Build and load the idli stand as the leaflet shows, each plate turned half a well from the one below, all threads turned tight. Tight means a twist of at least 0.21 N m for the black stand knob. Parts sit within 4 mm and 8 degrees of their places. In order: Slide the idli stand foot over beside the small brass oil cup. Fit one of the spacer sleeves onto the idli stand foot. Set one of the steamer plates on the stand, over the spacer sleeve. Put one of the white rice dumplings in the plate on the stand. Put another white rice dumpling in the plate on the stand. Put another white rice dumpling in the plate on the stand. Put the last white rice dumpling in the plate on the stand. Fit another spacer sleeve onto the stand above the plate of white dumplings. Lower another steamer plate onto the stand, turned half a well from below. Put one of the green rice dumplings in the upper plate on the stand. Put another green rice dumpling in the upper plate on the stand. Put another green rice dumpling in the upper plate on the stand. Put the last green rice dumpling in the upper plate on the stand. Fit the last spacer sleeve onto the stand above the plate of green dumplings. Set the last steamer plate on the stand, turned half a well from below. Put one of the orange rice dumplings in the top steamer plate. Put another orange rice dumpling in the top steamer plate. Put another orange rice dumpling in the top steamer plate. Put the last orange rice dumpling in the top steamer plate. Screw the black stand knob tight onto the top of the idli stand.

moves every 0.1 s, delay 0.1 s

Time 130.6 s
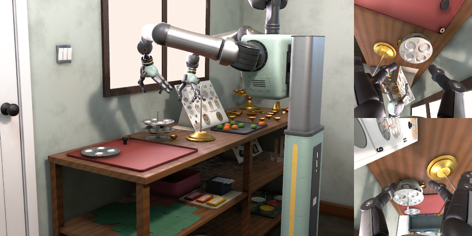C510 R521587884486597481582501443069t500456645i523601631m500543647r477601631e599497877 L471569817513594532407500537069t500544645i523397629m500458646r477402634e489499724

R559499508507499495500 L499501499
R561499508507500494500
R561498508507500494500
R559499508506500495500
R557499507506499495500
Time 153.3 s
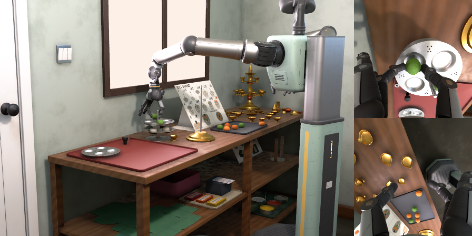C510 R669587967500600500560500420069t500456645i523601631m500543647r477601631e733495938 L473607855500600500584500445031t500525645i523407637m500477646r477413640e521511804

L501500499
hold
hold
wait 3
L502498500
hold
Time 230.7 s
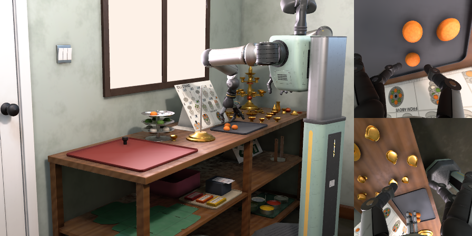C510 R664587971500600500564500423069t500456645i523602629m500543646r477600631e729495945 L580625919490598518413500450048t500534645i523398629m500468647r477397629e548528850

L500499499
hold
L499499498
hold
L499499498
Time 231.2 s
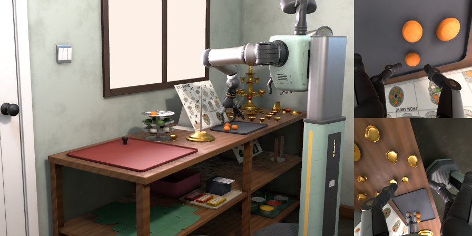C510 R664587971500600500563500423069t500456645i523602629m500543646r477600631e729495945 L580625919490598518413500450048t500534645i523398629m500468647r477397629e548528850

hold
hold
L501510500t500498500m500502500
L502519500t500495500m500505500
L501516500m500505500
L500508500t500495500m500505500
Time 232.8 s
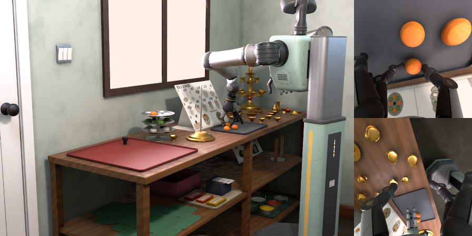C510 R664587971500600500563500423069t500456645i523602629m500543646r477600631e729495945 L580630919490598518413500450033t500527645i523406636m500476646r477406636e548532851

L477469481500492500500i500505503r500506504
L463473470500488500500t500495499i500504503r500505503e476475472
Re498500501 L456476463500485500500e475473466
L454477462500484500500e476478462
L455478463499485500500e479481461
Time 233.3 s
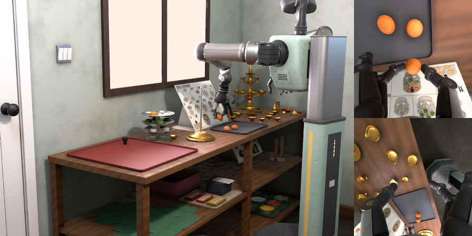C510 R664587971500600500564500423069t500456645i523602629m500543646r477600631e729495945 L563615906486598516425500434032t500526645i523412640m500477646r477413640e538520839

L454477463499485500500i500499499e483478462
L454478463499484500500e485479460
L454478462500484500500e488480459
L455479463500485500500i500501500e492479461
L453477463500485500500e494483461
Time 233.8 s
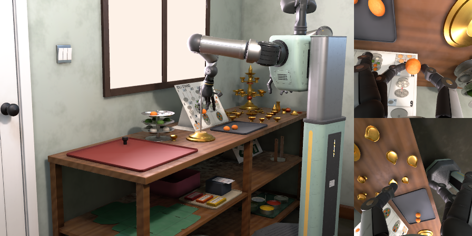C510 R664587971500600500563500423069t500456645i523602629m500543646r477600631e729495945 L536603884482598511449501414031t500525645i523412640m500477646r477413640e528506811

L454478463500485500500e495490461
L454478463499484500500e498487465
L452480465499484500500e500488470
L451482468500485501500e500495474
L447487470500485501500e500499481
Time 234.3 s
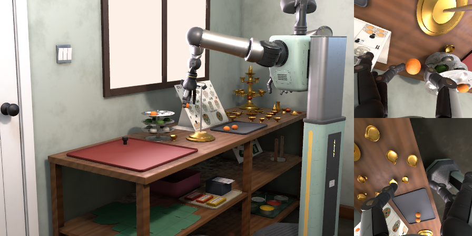C510 R664587971500600500563500423069t500456645i523602629m500543646r477600631e729495945 L513593867481598506473501404031t500525645i523413640m500477646r477413640e526501795

L445492474500485500500e500501491
L445499479500485500500e499504502
L450505483500486501500e498507508
L468514489500492501500e498508509
L487520495500497501500
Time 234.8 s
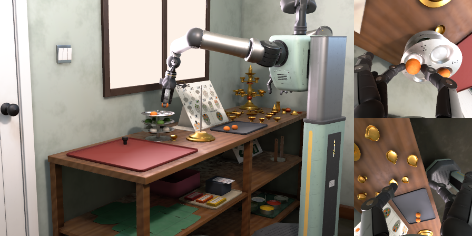C510 R664587971500600500563500423069t500456645i523602629m500543646r477600631e729495945 L485592855480598500499500400031t500525645i523413640m500477646r477413640e526502789

L499513499
L502504500
hold
L501499499
hold
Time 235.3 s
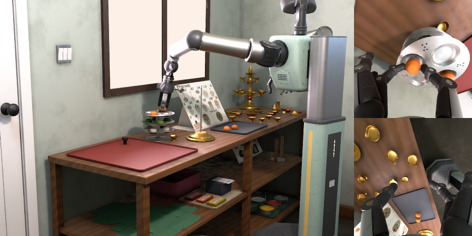C510 R664587971500600500563500423069t500456645i523602629m500543646r477600631e729495945 L483597855479598500500500400031t500525645i523413640m500477646r477413640e526505790

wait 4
L502499500
hold
hold
hold
Lt500497499m500503499
L500500499t500499500m500501500
Lt500501500m500499500
hold
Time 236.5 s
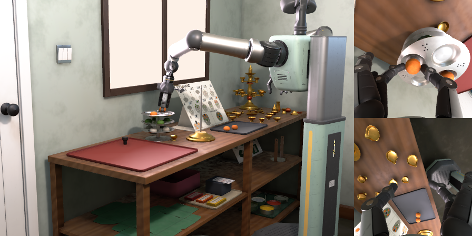C510 R664587971500600500563500423069t500456645i523602629m500543646r477600631e729495945 L483597855479598500500500400032t500525645i523413640m500476646r477413640e526505790

Lt500502500m500499500
Lt500502500m500499500
Lt500506500i500499499m500495500r500499499
L501498499t500507500i500492495m500493500r500492495
L501497499i500490493r500489493
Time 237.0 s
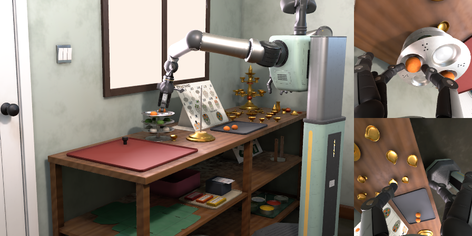C510 R664587971500600500563500423069t500456645i523602629m500543646r477600631e729495945 L483598855479598500500500400037t500528645i523413640m500474647r477413640e526505790

L502494500i500490494r500488492
L506485501t500501500i500492494r500492494
L514477503500501500500i500494495r500495496
L532482509500502500500i500497497
L549492514499503500500r500498498e502491507
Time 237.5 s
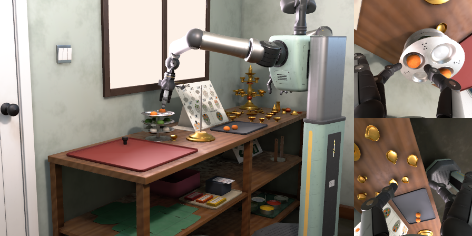C510 R664587971500600500563500423069t500456645i523602629m500543646r477600631e729495945 L486592856479598500500500400048t500533645i523401633m500468647r477399631e526503789

L557502518499504500500e503486515
L556506521500504500500e503489521
L554511522500504499500r500498498e502496526
L552514523500504499500e502501531
L551517524500503499500e503504536
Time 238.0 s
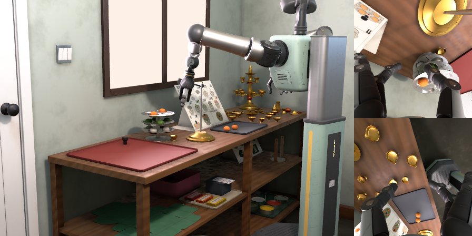C510 R664587971500600500563500423069t500456645i523602629m500543646r477600631e729495945 L514593866479598501493500400048t500533645i523401633m500468647r477399631e527498797

L551518525500503499500e505505540
L551518525500504500500e508506543
L551518525500504500500e511508546
L551519525500504500500e513510546
L550518525501504500500e517511547
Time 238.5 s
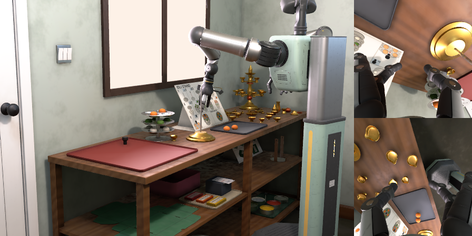C510 R664587971500600500563500423069t500456645i523602629m500543646r477600631e729495945 L542603880479598502486499401048t500533645i523401633m500468647r477399631e531500818

L549519524500504499500e520512546
L549518525500504499500
L550518525501504500500
L550518525501504500500
L549519524500504500500e532516540
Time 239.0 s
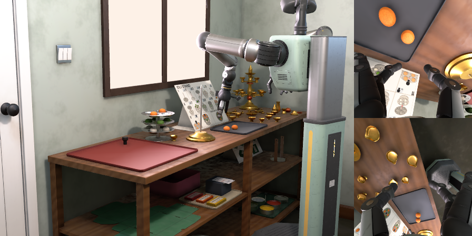C510 R664587971500600500563500423069t500456645i523602629m500543646r477600631e729495945 L569613895479598504479500402048t500533645i523401633m500468647r477399631e543507843

L544519522500503500500e532515535
L533519516e525516525
L520518509501501500500e516516515
L508512503e508509507
hold
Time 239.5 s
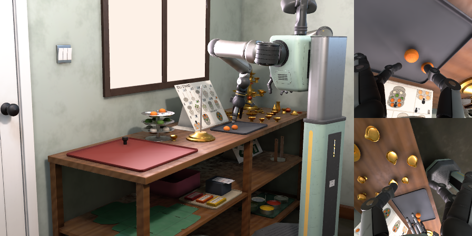C510 R664587972500600500563500423069t500456645i523602629m500543646r477600631e729495945 L589624905479598505475499403048t500533645i523401633m500468647r477399631e558516860

hold
L500499498
hold
hold
L500499499
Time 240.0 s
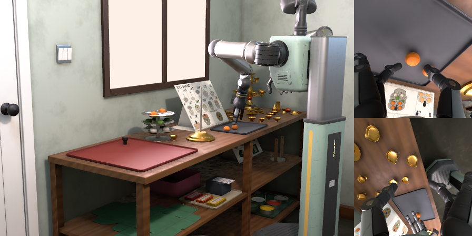C510 R664587971500600500564500423069t500456645i523602629m500543646r477600631e729495945 L590625906480598505474500403048t500533645i523401633m500468647r477399631e558516860

hold
hold
hold
L499499498
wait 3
L500510499t500496500m500504500r500498498
L501519500t500494500m500505500
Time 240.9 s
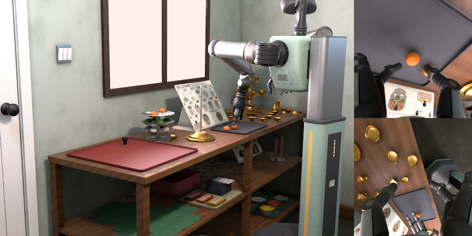C510 R664587971500600500563500423069t500456645i523602629m500543646r477600631e729495945 L590625906480598505474500403048t500533645i523401633m500468647r477399631e558516860

L501517500m500505500
L500509500t500494500m500505500
L500503499t500494500m500505500
Lt500494500m500505500
Lt500497499m500504499
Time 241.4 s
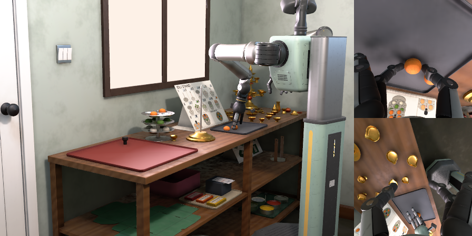C510 R664587971500600500563500423069t500456645i523602629m500543646r477600631e729495945 L590632906480598505474500403036t500527645i523401633m500474647r477400632e559521861

Lt500496498i500499499m500507498r500501500
Li500502501r500503502
Lt500495499i500503502m500509498r500503503
L500498499i500502502m500508498r500501501
L499494498
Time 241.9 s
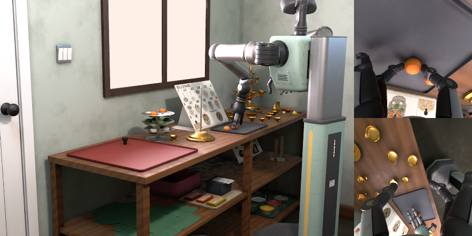C510 R664587971500600500563500423069t500456645i523602629m500543646r477600631e729495945 L590632906480598505474500403033t500525645i523406636m500475647r477406636e559521861

L497482497t500495499i500499499r500501501
L492470495500501499500
L479463488
L466462481500501500500i500503502e472470471
L457462478500502500500e471469465
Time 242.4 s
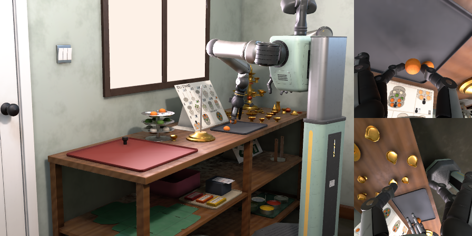C510 R664587971500600500563500423069t500456645i523602629m500543646r477600631e729495945 L584619903480598506473500404031t500525645i523407637m500476646r477406636e550510853

L455463477e472472461
L455464476500502500500e476470458
L456464477e482466458
L456464477500501500500e485471457
L456464476499502500500i500502501e486478455
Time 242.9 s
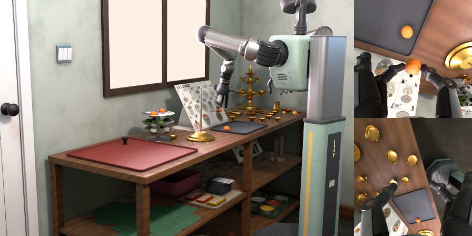C510 R664587971500600500563500423069t500456645i523602629m500543646r477600631e729495945 L562601892481598507470501405031t500525645i523409639m500476646r477406636e539496834

L456465476e488484456
L455465476500501500500e490487456
L454467476500502500500i500502501e493488457
L453470474
L452477472500501501500
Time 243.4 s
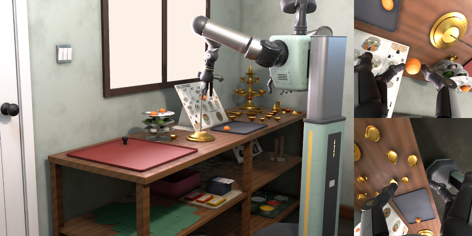C510 R664587971500600500563500423069t500456645i523602629m500543646r477600631e729495945 L537582880481598507467500406031t500525645i523412640m500476646r477406636e533487808

L450483471500502501500
L449490469
L448495467500501500500e497508469
L450501465500502500500e498509471
L453506464500502501500e498512473
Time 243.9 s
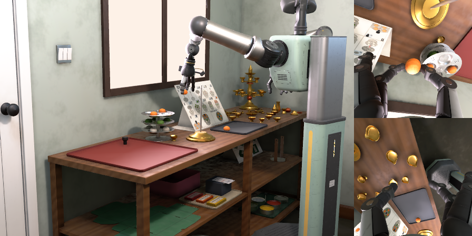C510 R664587971500600500563500423069t500456645i523602629m500543646r477600631e729495945 L510575864482598507464500407031t500525645i523413640m500477646r477406636e530489787

L461516461500502501500e497520472
L470525459
L481533461500501501500
L490537467500501501500
L497534480
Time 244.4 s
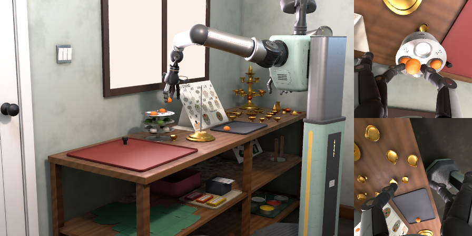C510 R664587971500600500563500423069t500456645i523602629m500543646r477600631e729495945 L491585843482598508461500408031t500525645i523413640m500477646r477406636e529500770

L501526493e498516496
L502513499
hold
hold
hold
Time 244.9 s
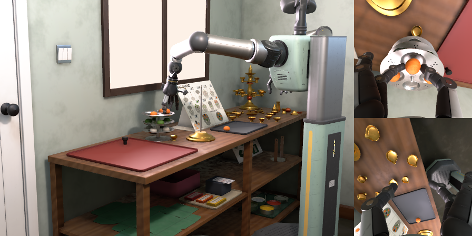C510 R664587971500600500563500423069t500456645i523602629m500543646r477600631e729495945 L490597838482598508461500408031t500525645i523413640m500477646r477406636e529507766

hold
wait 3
L501499500
L502499501
hold
hold
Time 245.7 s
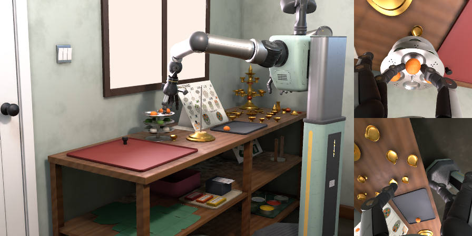C510 R664587971500600500563500423069t500456645i523602629m500543646r477600631e729495945 L490597838481598508461500408031t500525645i523413640m500477646r477406636e529507767

hold
L501500498t500498499m500503499
L501501497t500499500m500501500
Lt500501500m500499500
Lt500501500
Lt500502500m500499500
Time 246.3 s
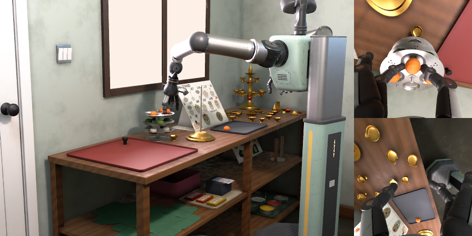C510 R664587971500600500563500423069t500456645i523602629m500543646r477600631e729495945 L490598838481598508461500408032t500525645i523413640m500476646r477406636e529507766

Lm500499500
Lt500506500i500499499m500495500r500499500
Lt500507500i500492495m500493500r500496497
L501497500i500489492r500495496
L501493500500501500500i500489492m500497500
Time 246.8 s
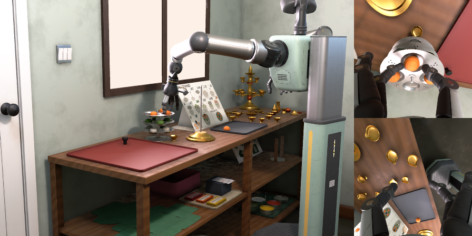C510 R664587971500600500563500423069t500456645i523602629m500543646r477600631e729495945 L490598838481598508461500408042t500530645i523411639m500471647r477405636e529507766

L504482503500502500500i500492494r500496496
L508472508500505500500i500494496r500496496
L518468522499513499500
L528469536499520498500i500499499
L534473543498523497500e498476533
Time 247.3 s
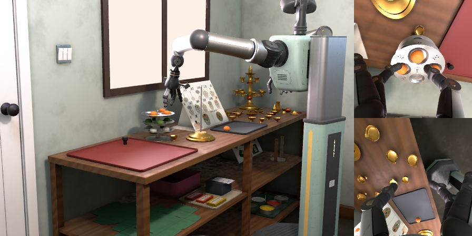C510 R664587971500600500563500423069t500456645i523602629m500543646r477600631e729495945 L494587843483598510452500412048t500533645i523399630m500468647r477402633e529503768

L537475543498524497500i500498498e500474536
L540480540498524498500
L545485539498524498500
L548495533498523498500i500497497
L551505530498524498500
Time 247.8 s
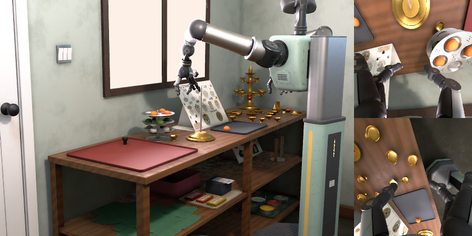C510 R664587971500600500563500423069t500456645i523602629m500543646r477600631e729495945 L514576865492599511419500441048t500533645i523399631m500468647r477402633e529492786

L549518526498524499500e502497535
L548527524498524499500e503500539
L545534521498524499500
L543538518498524499500
L542540517498523499500
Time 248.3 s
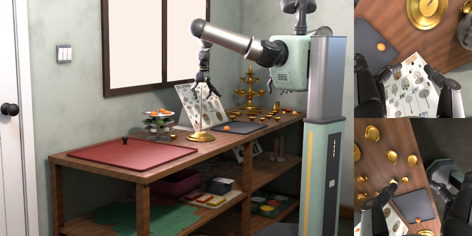C510 R664587971500600500563500423069t500456645i523602629m500543646r477600631e729495945 L540586880498600508401499483048t500533645i523399631m500468647r477402633e530492805

L541540517498523500500
L542540517498524500500e512515547
L542539517497523500500
L541540517498523501500
L538539516498522501500
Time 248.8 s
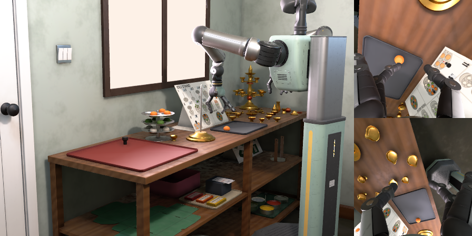C510 R664587971500600500563500423069t500456645i523602629m500543646r477600631e729495945 L563608890501600503404500527048t500533645i523399631m500468647r477402633e535500829

L528534511499516501500
L516526505500509500500
L506514501
L501504499500501500500
hold
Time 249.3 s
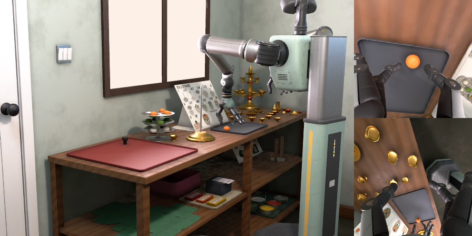C510 R664587971500600500563500423069t500456645i523602629m500543646r477600631e729495945 L576625895500600500413500550048t500533645i523399631m500468647r477402633e543510844

hold
hold
hold
L499499498
hold
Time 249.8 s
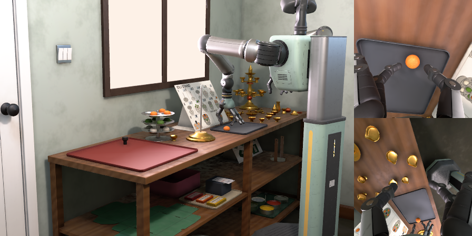C510 R664587971500600500563500423069t500456645i523602629m500543646r477600631e729495945 L576625896500600500414500550048t500533645i523399631m500468647r477402633e543510844

L499499498
hold
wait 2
L501510499t500496500i500498498m500503500
L502519500t500495500m500505500
L502518499t500495500m500505500
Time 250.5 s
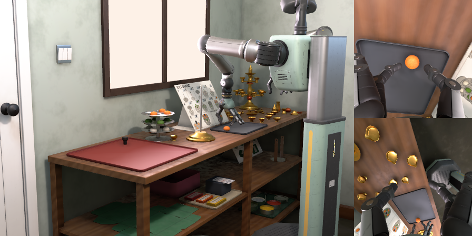C510 R664587971500600500563500423069t500456645i523602629m500543646r477600631e729495945 L576626895500600500414500550047t500533645i523399631m500468647r477402633e543511844

L501510499501500500500t500494500m500505500
Lt500494500m500505500
Lt500494500m500505500
L500499499t500498499i500498498m500504499
Lt500496499i500501500m500507498r500498499
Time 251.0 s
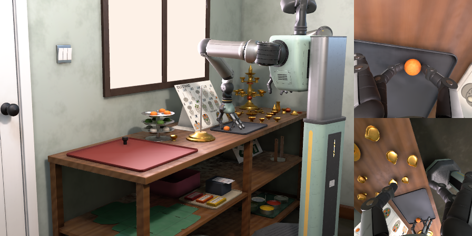C510 R664587971500600500563500423069t500456645i523602629m500543646r477600631e729495945 L576631895500600500414500550035t500526646i523400631m500474647r477402633e543515846

Li500503502r500501501
Lt500494498i500503502m500508498r500502502
L500498498i500501501r500504503
L499494498e502494501
L495483498500501500500i500499499r500503502
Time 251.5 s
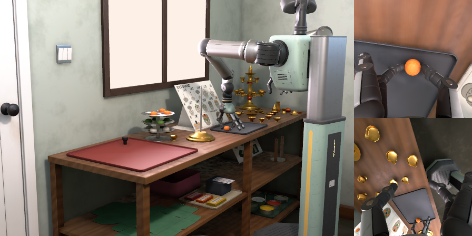C510 R664587971500600500563500423069t500456645i523602629m500543646r477600631e729495945 L576631895500600500414500550033t500525645i523407637m500475646r477405635e543515846

L490471496500504500500t500496499r500503502
L473467493500510500500r500504502
L456470489500516500500i500502501r500504502
L447473488500520500500i500503502r500504503
L444474488500521500500i500504502r500504502e485486469
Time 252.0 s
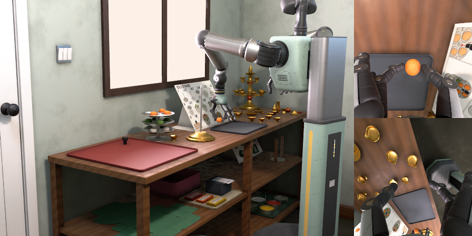C510 R664587971500600500563500423069t500456645i523602629m500543646r477600631e729495945 L562617892500600500424500565032t500525645i523408637m500476646r477410639e539504837

L445475488500521500500i500504502e484497468
L444475488501521500500e487497470
L445476487500521500500i500502501e490499474
L445474487500521501500e494497481
L446476487500521501500e498492487
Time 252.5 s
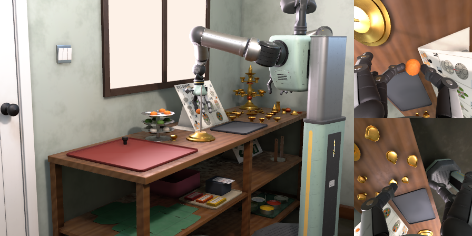C510 R664587971500600500563500423069t500456645i523602629m500543646r477600631e729495945 L532604886501600500455500589031t500525645i523413640m500476646r477414641e532499820

L445475488500521501500
L445475489501521501500e501493498
L444475488501521501500e501497501
L446478484500521500500
L446480480500521501500
